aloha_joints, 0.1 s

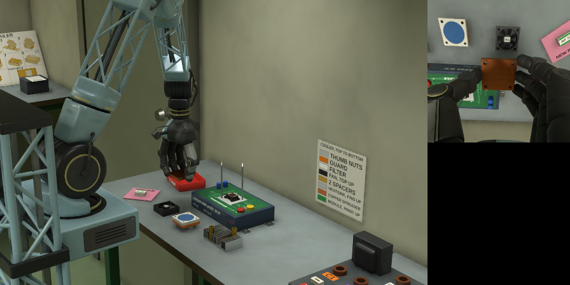R joints 1 26 30 124 -22 36 -41, 536 220 133, 1 0 -100, 6 100 0, 54, tips 0 -40 175, 30 37 178, 0 38 178, -30 38 178. Torso joints 546. Camera -611 -1433 896, 58 75 -32, 79 -61 0
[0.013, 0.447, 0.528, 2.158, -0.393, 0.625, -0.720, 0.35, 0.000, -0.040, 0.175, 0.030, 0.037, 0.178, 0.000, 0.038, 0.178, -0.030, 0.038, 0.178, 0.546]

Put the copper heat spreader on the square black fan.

[-0.065, 0.501, 0.482, 2.184, -0.446, 0.546, -0.633, 0.26, 0.000, -0.016, 0.169, 0.030, 0.023, 0.175, 0.000, 0.024, 0.175, -0.030, 0.024, 0.175, 0.546]
